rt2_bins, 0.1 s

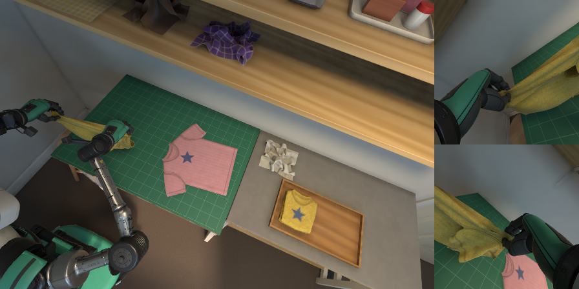R 628 -165 219, 29 7 -95, 93 21 30, 0, tips 16 46 121, 20 61 125, 4 60 125, -13 56 122, -27 58 109. L 582 97 224, 31 2 -95, -95 -7 -31, 0, tips 16 -47 120, 20 -61 125, 4 -60 125, -12 -56 122, -28 -58 109. Base. Camera 325 -625 1007, 48 9 -87, 39 -91 12

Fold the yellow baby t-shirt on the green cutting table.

0 135 126 138 128 124 131 255 128 128 128 128 128 128 128 128 128 128 128 128 128 127 128 130 126 139 129 124 130 255 128 128 128 128 128 128 128 128 128 128 128 128 128 128 128 128 128 128
